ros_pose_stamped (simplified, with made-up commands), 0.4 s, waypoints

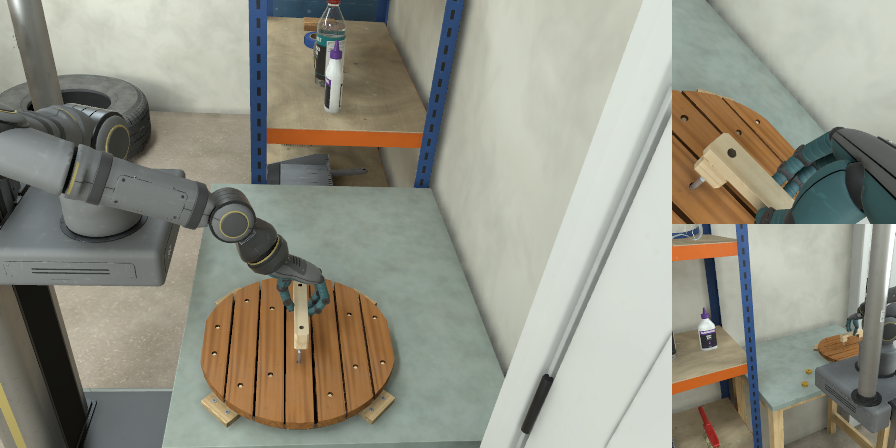R 412 -192 105, 0 1 -100, 100 2 0, 17, tips 13 25 104, 18 54 105, 3 55 105. Base. Camera 379 -878 759, 9 81 -58, 100 -6 7
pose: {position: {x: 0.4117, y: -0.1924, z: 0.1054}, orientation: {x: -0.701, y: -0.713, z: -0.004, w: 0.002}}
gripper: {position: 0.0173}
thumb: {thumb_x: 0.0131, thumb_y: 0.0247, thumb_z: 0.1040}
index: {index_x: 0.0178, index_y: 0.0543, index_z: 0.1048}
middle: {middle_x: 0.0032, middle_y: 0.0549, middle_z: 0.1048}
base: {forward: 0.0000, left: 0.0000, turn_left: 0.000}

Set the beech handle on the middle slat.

pose: {position: {x: 0.4118, y: -0.1918, z: 0.1003}, orientation: {x: -0.701, y: -0.713, z: -0.005, w: 0.006}}
gripper: {position: 0.0027}
thumb: {thumb_x: 0.0140, thumb_y: 0.0370, thumb_z: 0.1003}
index: {index_x: 0.0174, index_y: 0.0458, index_z: 0.1021}
middle: {middle_x: 0.0034, middle_y: 0.0504, middle_z: 0.1033}
base: {forward: 0.0000, left: -0.0001, turn_left: 0.000}
